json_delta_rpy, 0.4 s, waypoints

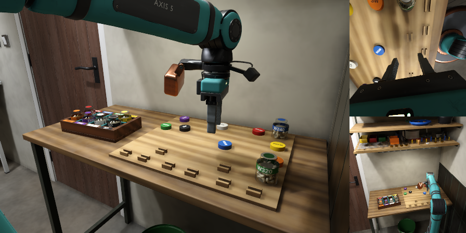R 463 -133 129, 0 1 -100, -100 -10 0, 52. Camera -65 -295 331, 84 44 -31, 46 -89 -2

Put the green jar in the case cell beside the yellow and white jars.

{"arm": {"position": {"x": -13.9, "y": -139.7, "z": -17.7}, "rotation": {"roll": -0.7, "pitch": 0.0, "yaw": -0.1}}}
